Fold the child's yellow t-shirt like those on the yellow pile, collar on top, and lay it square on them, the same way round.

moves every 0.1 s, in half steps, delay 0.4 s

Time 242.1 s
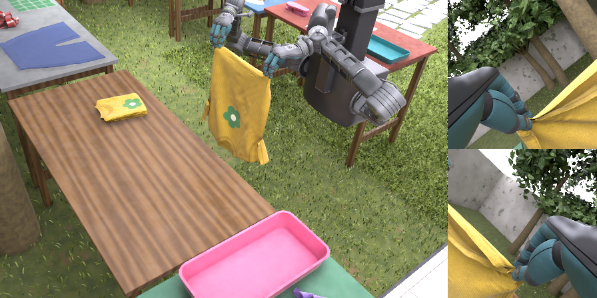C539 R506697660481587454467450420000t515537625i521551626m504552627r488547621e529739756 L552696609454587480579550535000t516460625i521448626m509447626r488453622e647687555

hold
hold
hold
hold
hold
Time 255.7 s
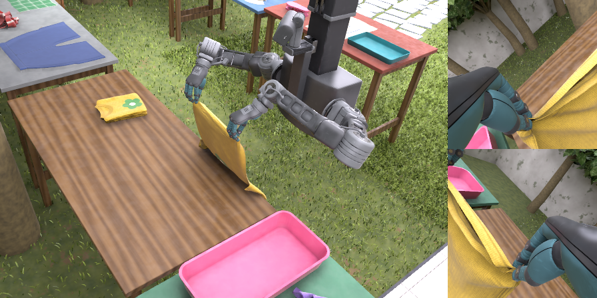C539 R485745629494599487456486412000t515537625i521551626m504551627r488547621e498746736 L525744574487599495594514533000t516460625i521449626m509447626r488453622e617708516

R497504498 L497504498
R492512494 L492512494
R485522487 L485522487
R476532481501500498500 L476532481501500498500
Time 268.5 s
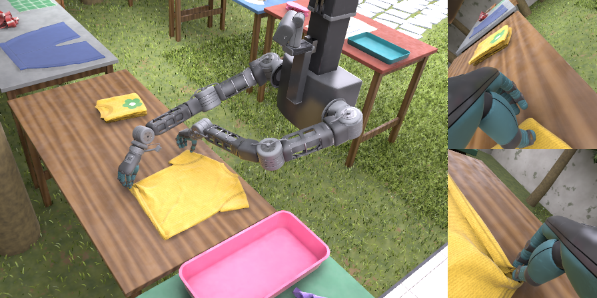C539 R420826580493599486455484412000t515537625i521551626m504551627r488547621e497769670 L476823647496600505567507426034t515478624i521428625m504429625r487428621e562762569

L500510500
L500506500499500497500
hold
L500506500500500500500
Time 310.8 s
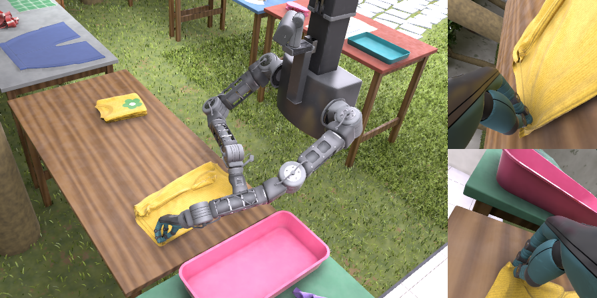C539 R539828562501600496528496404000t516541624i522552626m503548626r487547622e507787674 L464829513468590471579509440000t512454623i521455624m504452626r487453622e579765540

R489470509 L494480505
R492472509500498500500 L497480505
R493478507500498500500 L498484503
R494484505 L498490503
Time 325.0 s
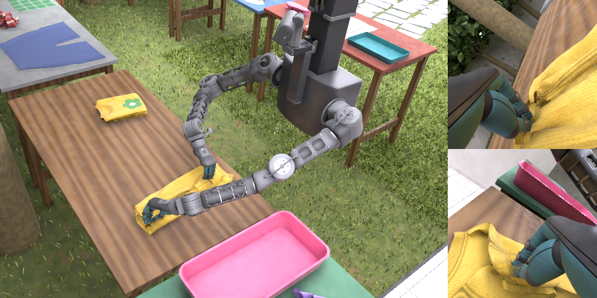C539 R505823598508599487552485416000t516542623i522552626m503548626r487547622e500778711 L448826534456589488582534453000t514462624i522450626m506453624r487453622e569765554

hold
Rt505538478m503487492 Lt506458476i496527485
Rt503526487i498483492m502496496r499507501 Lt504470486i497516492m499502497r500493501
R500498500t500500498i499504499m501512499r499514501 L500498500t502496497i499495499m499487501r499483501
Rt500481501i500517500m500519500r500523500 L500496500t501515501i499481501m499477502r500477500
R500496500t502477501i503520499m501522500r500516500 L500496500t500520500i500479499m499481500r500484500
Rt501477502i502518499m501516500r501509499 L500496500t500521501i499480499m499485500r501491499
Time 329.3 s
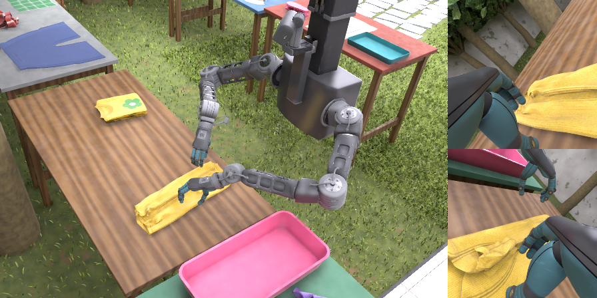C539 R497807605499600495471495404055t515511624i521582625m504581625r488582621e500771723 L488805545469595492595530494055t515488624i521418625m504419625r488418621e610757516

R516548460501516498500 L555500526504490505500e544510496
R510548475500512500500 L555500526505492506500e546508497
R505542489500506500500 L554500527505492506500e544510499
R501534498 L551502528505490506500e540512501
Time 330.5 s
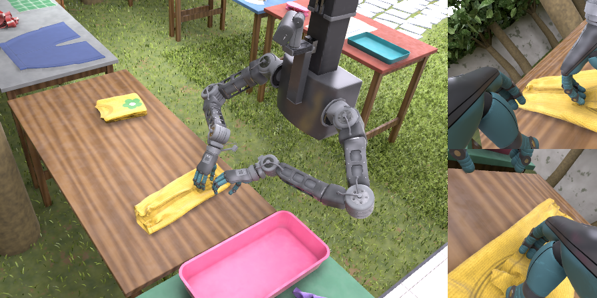C539 R502826590499600498449498414055t515511624i521582625m504581625r488582621e504786702 L519805560459591493590542514055t515488624i521418625m504419625r488418621e636766514

hold
R500502500
hold
B499500500
B498500500
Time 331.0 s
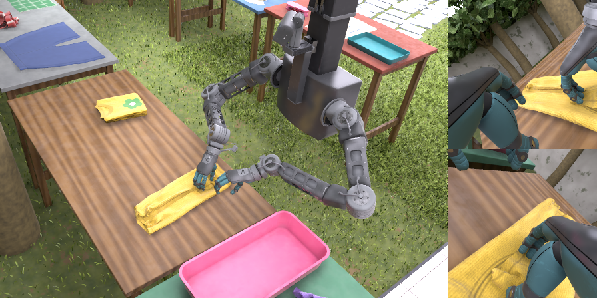C539 R502826590499600498449498414055t515511624i521582625m504581625r488582621e504786703 L520805560458591494590542514055t515488624i521418625m504419625r488418621e638766515

B497500500
B496500500
Rt500500501 B494500500
B493500500
B492499500
Rt500498500 B492499500
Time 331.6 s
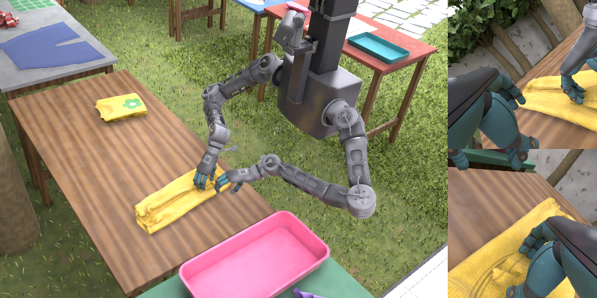C539 R502826590499600498449498414055t515512624i521582625m504582625r488582621e504786703 L520805561458591494590542514055t515488624i521418625m504419625r488418621e638766515

B491499500
Rt501497500 B491500500
Rt501496500 B490500500
B489499500
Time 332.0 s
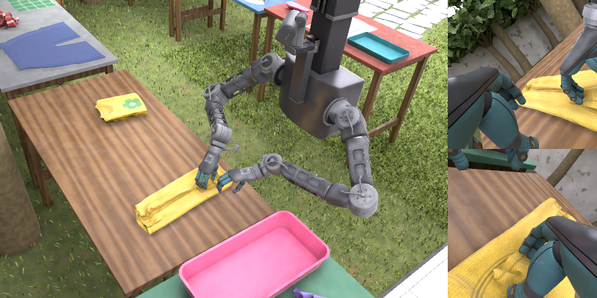C539 R505826591499600498449498414053t514514625i521582625m504582625r488583621e506786704 L523805562458591494590542514055t515488624i521418625m504419625r488418621e640766516

B489499500
B489499500
Rt501497500 B489499500
B489499500
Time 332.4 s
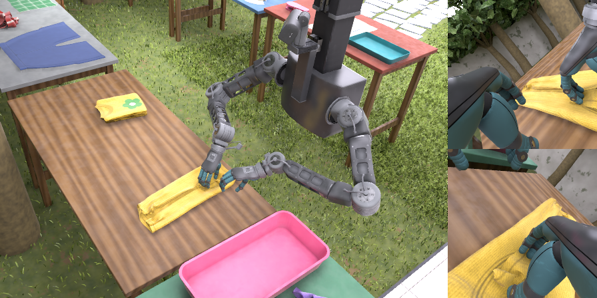C539 R508826594499600498449498414054t514513625i521582625m504582625r488583621e509786707 L526805564458591494590542514055t515488624i521418625m504419625r488418621e643766519

B489500500
B489500500
B490499500
Rt502498500 B491499500
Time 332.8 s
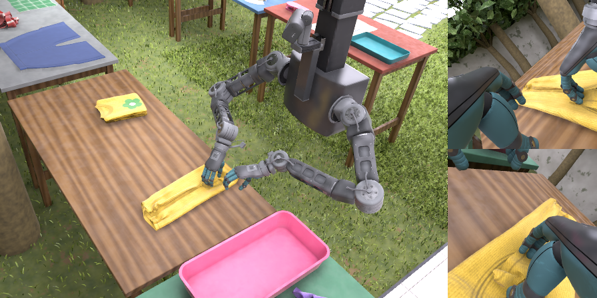C539 R511826597499600498449498414055t515512625i521582625m504582625r488583621e513786710 L529805567458591494590542514055t515488624i521418625m504419625r488418621e647766522

B491499501
B492500501
B493500500
B494499500
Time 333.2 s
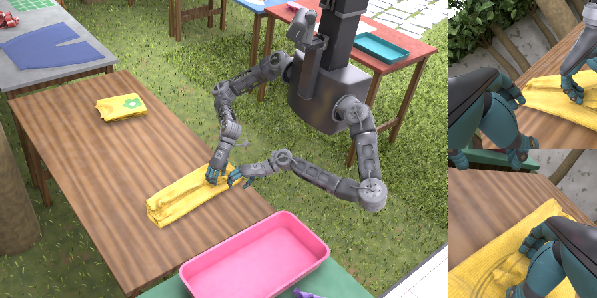C539 R515826599499600498449498414056t515511625i521582625m504582625r488583621e517786712 L533805570458591494590542514055t515488624i521418625m504419625r488418621e651766524

Rt500498500 B495499500
B497500500
B498500500
hold
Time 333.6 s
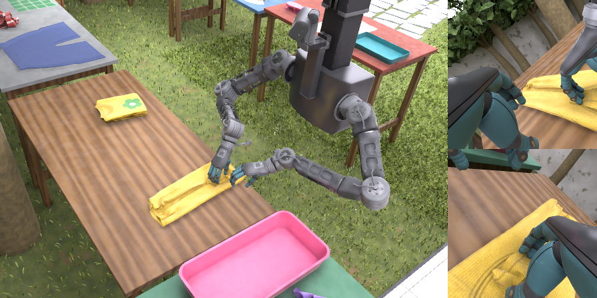C539 R518826601499600498449498414056t516511624i521582625m504582625r488583621e519786714 L536805572458591494590542514055t515488624i521418625m504419625r488418621e653766526

Rt501499500
hold
hold
R500496500 L502500501
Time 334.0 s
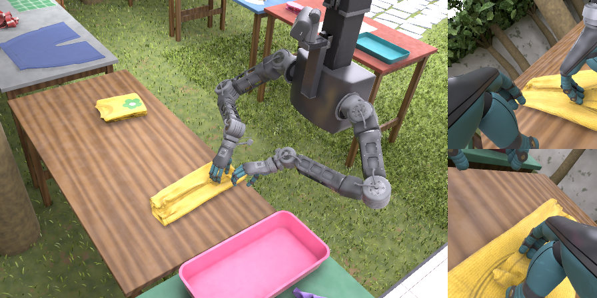C539 R519826602499600498449498414056t515511624i521582625m504582625r488583621e520786715 L537805573458591494590542514055t515488624i521418625m504419625r488418621e655766527

R502492501 L504500505499500502500
R501484503499500502500 L509500508499498504500
R501476503 L513500513499496504500
R497468505496500502500t499500500 L515500520498496506500
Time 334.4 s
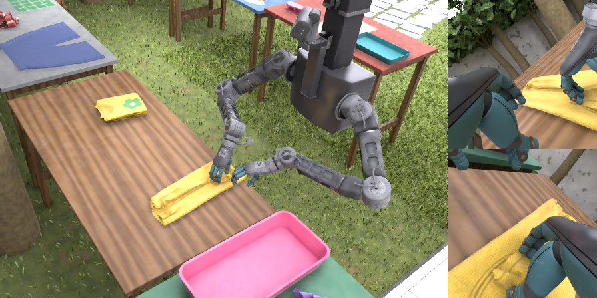C539 R519826602499600498449498414056t515511624i521582625m504582625r488583621e520786715 L537805573458591494590542514055t515488624i521418625m504419625r488418621e655766527

R495462507495500504500t499501500 L517502524498496506500
R496464512493500503500 L520502531499494509500
R498466518492500504500 L522504535498492511500
R496474531484500509500 L522506542495492514500
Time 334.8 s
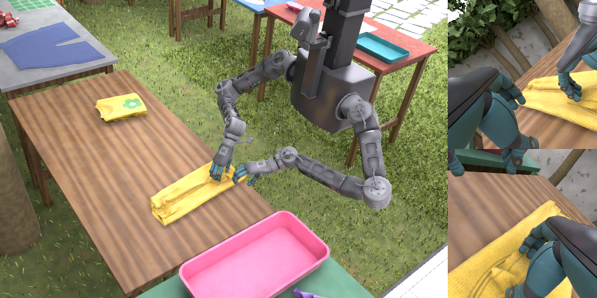C539 R519823603499600498449498414056t516511624i521582625m504582625r488583621e520785715 L538805574456590493588544515055t515488624i521418625m504419625r488418621e656767528

R496480548479500512500 L522508549494492515500
R500486568477498513500 L521510558496494517500
R502488579475498515500 L518512559496492517500e487548530
R503490584475498515500 L515516559496492517500e482550534
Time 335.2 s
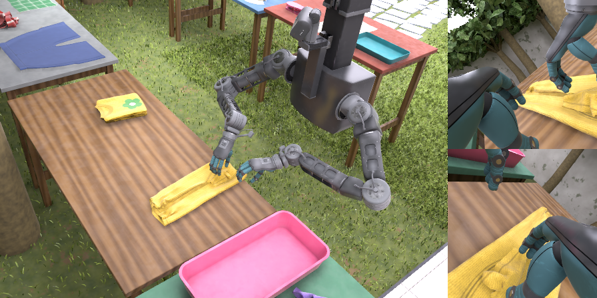C539 R518816604496600493449492414056t515511624i521582625m504582625r488583621e519783719 L542805580451587490585550518055t515488624i521418625m504419625r488418621e657772530

R504492585474498513500 L514518558494492515500
R510496580474498513500 L512522557494492515500
R516500572477496513500 L511522554494492515500
R521504554477498513500 L510522548495494514500
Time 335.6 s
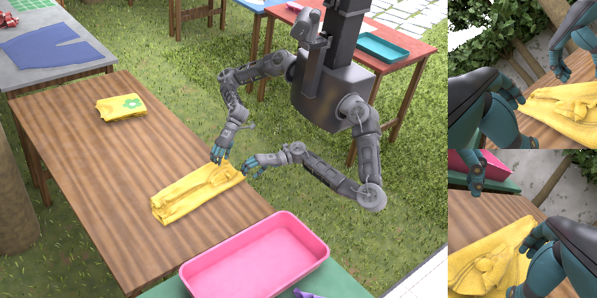C539 R517812616487596477451474417056t515511624i521582625m504582625r488583621e523779738 L546807590443580484578559521055t515488624i521418625m504419625r488418621e656781535

R520508541477498513500 L510522541498494511500
R522516532477500513500e529482532 L508524537496494509500
R521524529477500513500 L510528538497496508500
R520534528477500513500 L507530536497496508500
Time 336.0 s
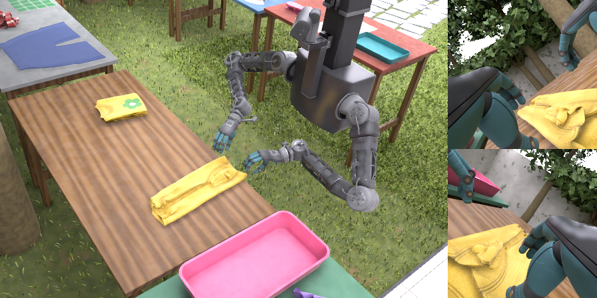C539 R519810632478589460456455422056t515511624i521582625m504582625r488583621e532767761 L549811602435573478569569523055t515488624i521418625m504419625r488418621e653792544

R521540526477500513500 L506530533497496508500e487524530
R520538521479500512500 L505530528497496508500
R518536517482500509500 L503526524498496506500
R514530512485500507500 L503522517498496503500
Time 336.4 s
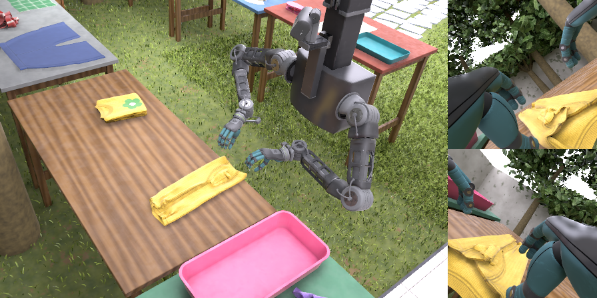C539 R523813639470579446462438431056t515511624i521582625m504582625r488583621e538762768 L551816610431567474563574524055t515488624i521418625m504419625r488418621e651799552

R510526510488500506500 L501518513498498503500
R507516505492500504500 L500514507
R505512503496498502500 L499508504
hold
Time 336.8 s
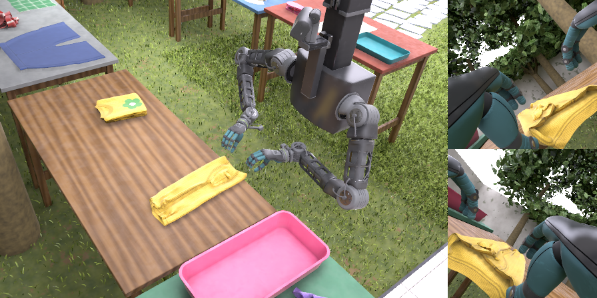C539 R527820643464567435467426441056t515511624i521582625m504582625r488583621e544767771 L552821616428563471558577524055t515488624i521418625m504419625r488418621e649804558

R500502500499500502500
hold
hold
Rt500494500i500506500m500506500r500506500 L500502500t500505500i500495500m500494500r500495500
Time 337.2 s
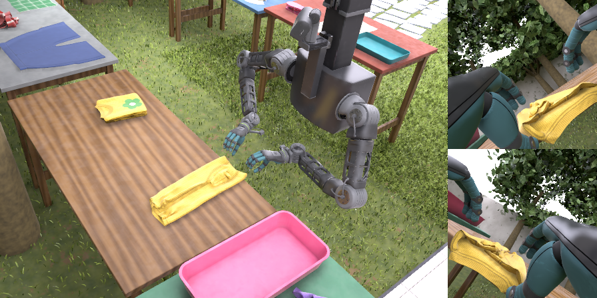C539 R529824645462562431470422446056t515511624i521582625m504582625r488583621e547770770 L552824618428562469557579524055t515488624i521418625m504419625r488418621e649805561

Rt500488500i500512500m500513500r500512500 L500502500499498502500t500512500i500488500m500487500r500487500
R498504499 L500506500
R499506497497500501500i500507500r500507500 L498508499
R501508496 L497510498501498503500r500498500
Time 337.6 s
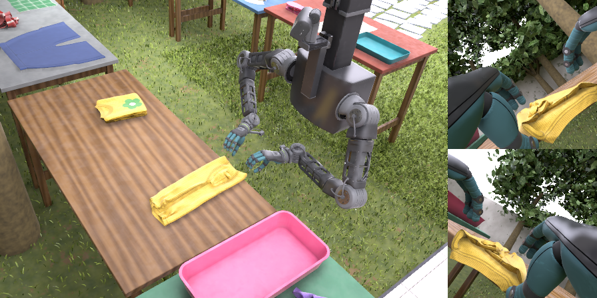C539 R529824645462561431470421446056t515511624i521582625m504582625r488583621e547771770 L552824618428562469557579524055t515488624i521418625m504419625r488418621e649805561

R499510494497500501500 L497510498499498504500
R498510492496500502500 L494512498498498503500
R497510491 L492512497498498503500
R497510491498500503500 L490510493498496503500
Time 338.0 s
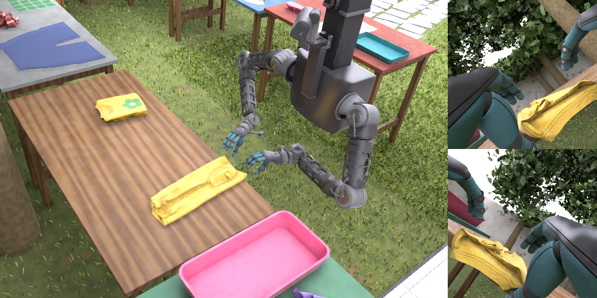C539 R529825645462561431471421446078t515501624i521593625m504593625r488594621e547771770 L552825618428561468556579524077t515499624i521407625m504407625r488406622e649806561

R495508489 L488508492
R492508487497500501500 L485508490499498502500
R490506483 L482506488
R485504480 L476504486e485494494
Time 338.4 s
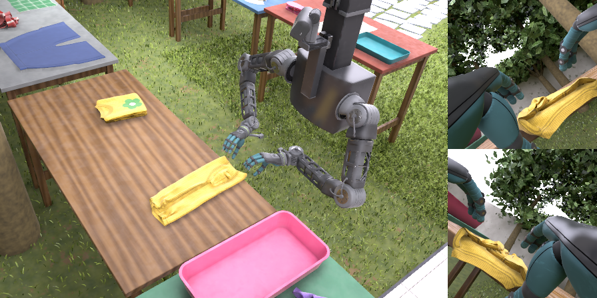C539 R529827643461559429471419449080t515499624i521594625m504594625r488595622e549775769 L551828618426559467554581524079t515501624i521406625m504406625r488405622e648806562

R481504478 L471504482e481492492
R480502476 L469504481
R481502478 L472502481
R484498481 L477496484
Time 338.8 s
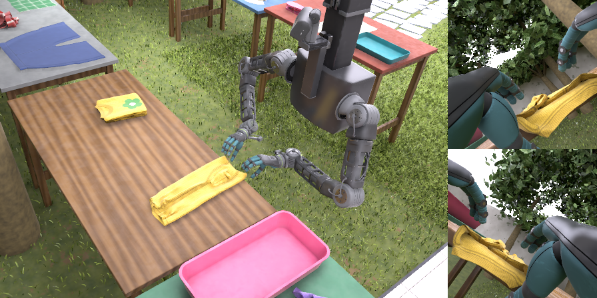C539 R527828640461557428472418450080t515499624i521594625m504594625r488595622e549778767 L548829616426558465552582524079t515501624i521406625m504406625r488405622e647807563

R486492485 L483492486
R488488489 L487490491
R491488492 L490488493
R495490494 L493490495
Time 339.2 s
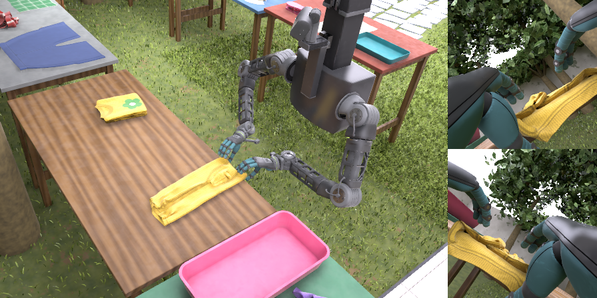C539 R523829635461557428472418450080t515499624i521594625m504594625r488595622e549782764 L542830612426558465552582524079t515501624i521406625m504406625r488405622e644805562

R498494496 L496494495
hold
hold
hold
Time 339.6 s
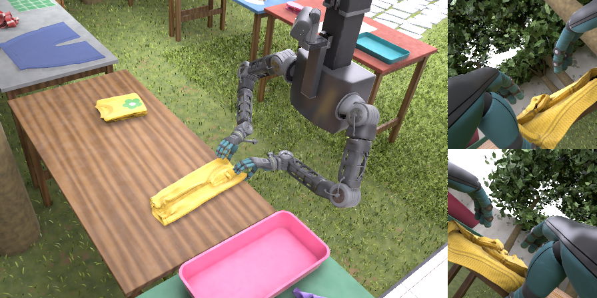C539 R521827633461558428472418450080t515499624i521594625m504594625r488595622e549783763 L539828610426558465552582524079t515501624i521406625m504406625r488405622e643805561

R499502502499500502500
R501504503495500504500
R501510506489500505500
R503512507487500505500
R503514509485500507500
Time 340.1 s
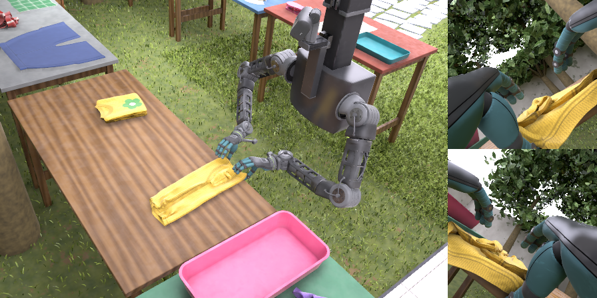C539 R520826632461557428472418450080t515499624i521594625m504594625r488595622e549783762 L538827609426558465552582524079t515501624i521406625m504406625r488405622e643804560

R503514509484500509500
R503514507486500510500
R503512507487500508500
R503510507489500505500
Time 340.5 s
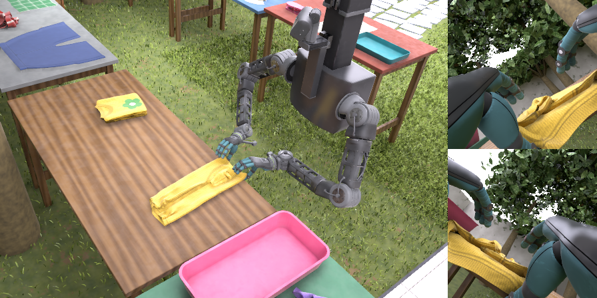C539 R521828633459552425475414455080t515499624i521594625m504594625r488595622e549784762 L538827609426558465552582524079t515501624i521406625m504406625r488405622e643804560

R502508504493500503500
R502504501496500502500
hold
hold
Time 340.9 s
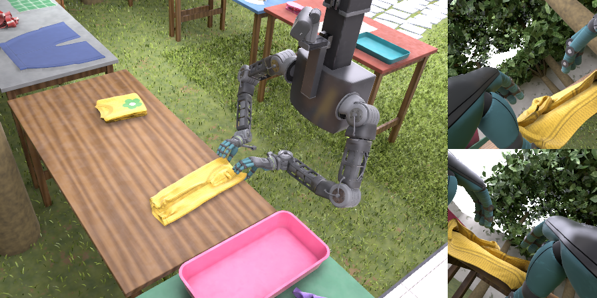C539 R521830635456541420481409464080t515499624i521594625m504594625r488595622e549787760 L538827609426558465552582524079t515501624i521406625m504406625r488405622e643804560

hold
R501498503t500512500i500488500m500488500r500488500 L502498501499500502500t500488500i500513500m500512500r500512500
R502494504501500498500 L503496502
R504490505t500512500i500489500m500488500r500488500 L505496503499500504500t500488500i500513500m500512500r500512500
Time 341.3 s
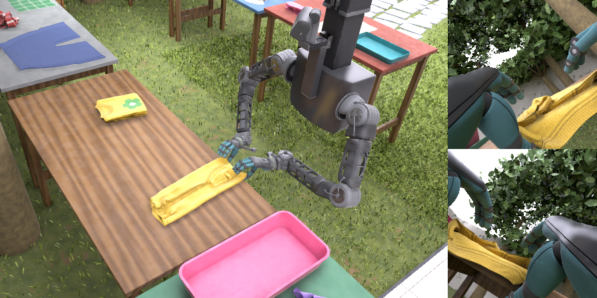C539 R522831635455537419482407467080t515499624i521594625m504594625r488595622e550788759 L538827609426558465552582524079t515501624i521406625m504406625r488405622e643804560

R504490505503500499500t500510500i500489500m500489500r500489500 L505496503t500489500i500505500m500511500r500511500
R503490502t500503500i500498500m500499500r500494500 L506498502498500503500t500491500i500505500m500505500r500505500
R502490501t501516498i500490499m500496499r500495500 L504496501t500497500i500505500m500505500r500505500
R502488501501500498500t500503500i500497500m500497500r500498500 L504496501499500502500t500498500m500503500r500503500
R502488504t500503500r500498500 L503494502499500504500t500497500i500502500m500502500r500506500
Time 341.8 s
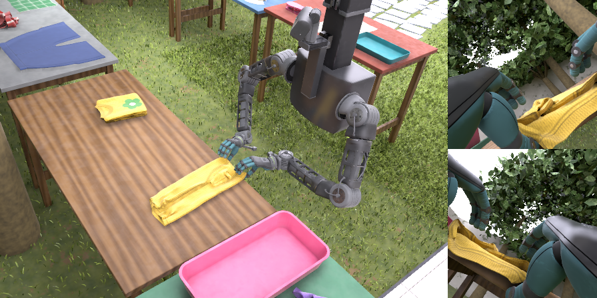C539 R522829636456538419482408467056t515511624i521582626m504582625r488582622e549787760 L539827610425556465550583524054t515488624i521420625m504418625r488418622e643804560

R502488504t501511498i500492499m500495500r500494500 L505496503t501487498i500506499m500504499r500505500
R502488501503500499500t500499500i500500499m500499500r500499500 L505496503499500502500t500496499i500502500m500501500r500505500
R500486500i500501500 L503494502499500502500t500502500i500499500m500500501r500498500
R500486500 L502492501498500503500i500497501
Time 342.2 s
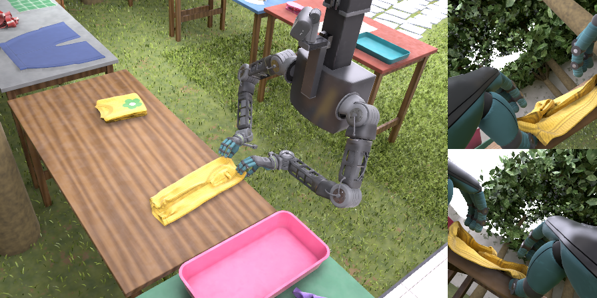C539 R522827636456540419481408465039t515521624i521574625m504576625r488576622e549785761 L540826610424554464549584523042t515482624i521425625m504425625r488425622e643804560

R498486499501500498500 L502492501m500499500r500496500
R498486499 L503494499498500503500
R498486496 L501496498
R498490496501500498500 L498496499498500503500
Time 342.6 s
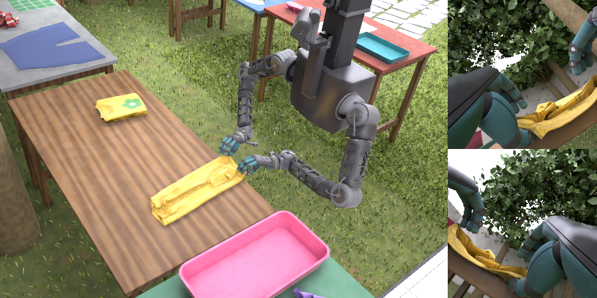C539 R523825637456541420481409464038t515521624i521573625m504574625r488574622e549783762 L541824610423553464548585523036t515478624i521427625m504426625r488428622e644805560

R495494494 L497496498
R491496492503500499500 L495496494499500504500
R488496489 L492498490
R487498487 L489498488499500502500e490494490
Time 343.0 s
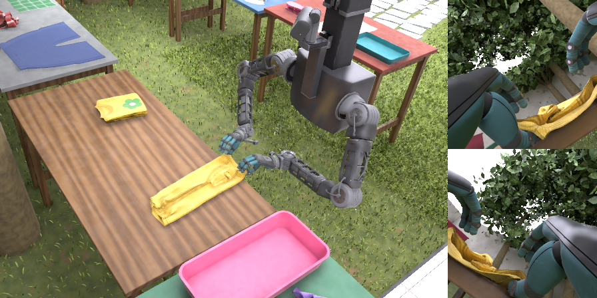C539 R522822636456542420480409464040t515520624i521574625m504574625r488574622e548782763 L541823610422551463546586521040t515480624i521425626m504426625r488425622e644804560

R486498485 L486498488499500502500
R484498484501500498500 L486498488498500503500
L491500492
R497502498
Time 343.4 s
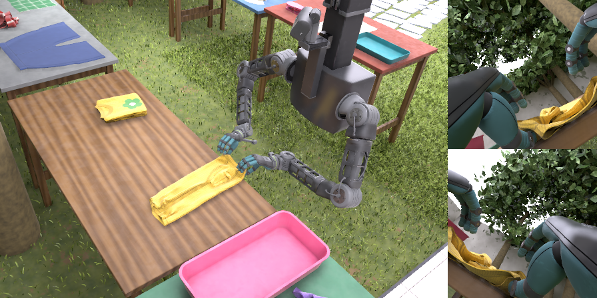C539 R520821635457543421479410462040t515520624i521574625m504574625r488574622e548782763 L540823609421549463544587521040t515480624i521425626m504426625r488425622e643804560

hold
hold
hold
hold
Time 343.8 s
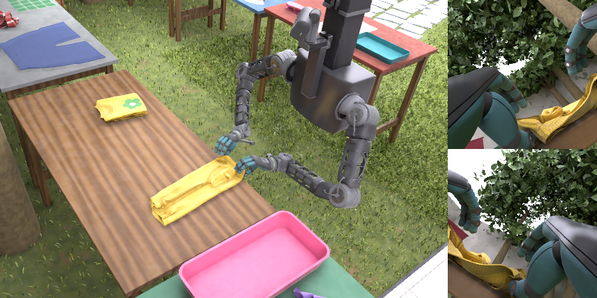C539 R518821632457544421479410462040t515520624i521574625m504574625r488574622e547784761 L537822607420547462542588520040t515480624i521425626m504426625r488425622e641803559

hold
R498500499509500497500t500502500i500498500m500498500r500497500 L498502499503500492500t500498500i500503500m500502500r500503500
R498502496517500492500t500505500i500495500m500496500r500495500 L498502499507500486500t500495500i500506500m500504500r500505500
R496502495522500489500i500495500m500495500r500495500 L497502498510500482500i500506500m500504500r500505500
R496502495521500488500t500504500i500495500m500496500r500495500 L498504499510500482500t500496500i500506500m500504500r500505500
R498500496521500488500t500503500i500495500m500496500r500495500 L498502499507500483500t500496500i500506499m500504500r500505500
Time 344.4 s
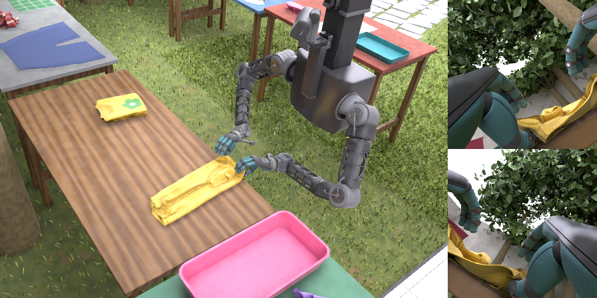C539 R518821632457544421479410462040t515520624i521574625m504574625r488574622e547784761 L537822607420547462543588520040t515481624i521425626m504426625r488425622e641803559

R499500497522500489500t500503500i500495500m500496500r500495500 L500502500507500483500i500506499m500504500r500505500
R498502499522500489500t500503500i500495500m500496500r500495500 L498502499508500481500t500496500i500506500m500504500r500505500
R497500498518500491500t500504500i500495500m500496500r500495500 L500504500509500484500t500496500m500504500r500505500
R498502499512500494500t500504500i500495500m500496500r500495500 L502502501505500489500t500496500i500504500m500504500r500505500
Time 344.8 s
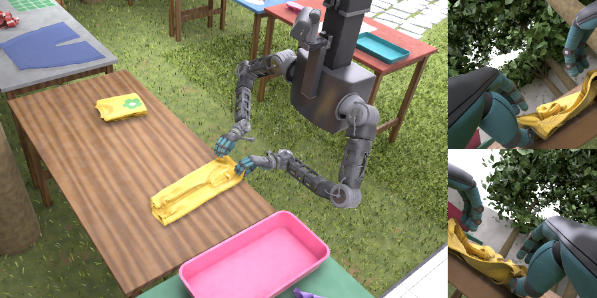C539 R517822632460557428472418450030t515524624i521569625m504570625r488569622e547782763 L537823607426558465552582525030t515476624i521432626m504430625r488431622e642803558

R499502502t500504500i500495500m500496500r500495500 L503502502t500496500i500505500m500504500r500505500
R501504506t500504500i500495500m500495500r500495500 L503502502t499496500i500505500m500505500r500505500
Rt499504500i500494500m500495500r500495500 L503504502t499496500i500505500m500505500r500505500
R501502503t499504500i500494500m500495500r500495500 L503504502t500496500i500506500m500505500r500505500
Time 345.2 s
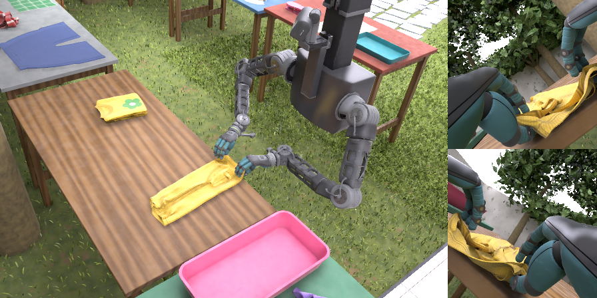C539 R517823632466570437466429439022t515528624i521563625m504565625r488563622e545779763 L537824607434568469562573529020t515472624i521439625m504435625r488437622e643803558

R501502503t500504500i500494500m500495500r500495500 L504504501t500495500i500506500m500505500r500506500
Rt500504500i500494499m500495500r500495500 Lt500495500i500506499m500505500r500506500
Rt500505500i500494499m500495500r500494500 L502500501t500495500i500506498m500505500r500506500
Rt500505500i500495499m500495500r500495500 Lt500494500m500505500r500505500
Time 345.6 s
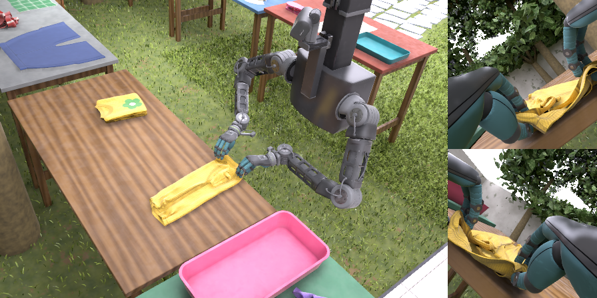C539 R517824632467572439465430437011t515532624i521557626m504560625r488557622e544778764 L538825607435570469563572530010t515467624i521444626m504440625r488443622e643803558

Rt500507500m500495500 Lm500506500
Rt500503499m500494499 Lt500497499m500506499
Rt501512497i499494498m500496498 Lt500493498i499502499m500502498
Rt503529488i498484493m500491495 Lt502477492i499511496m501506496
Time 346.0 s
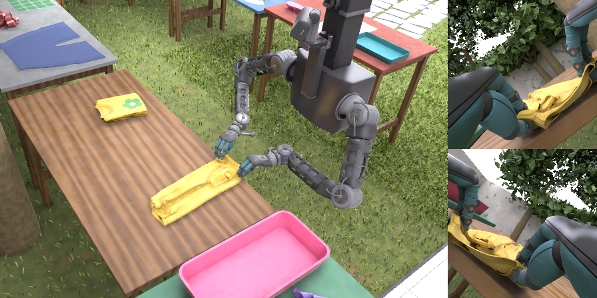C539 R517824633466572439465430437003t515535625i521551626m504554626r488551622e544778764 L538825607435570469563572529002t515465625i521449626m504445626r488450622e643803558

Rt505543478i497476488m501487492 Lt504462482i498519491m501510494
Rt507547473i497473485m501485491 Lt506453473i497526486m501514492
hold
hold
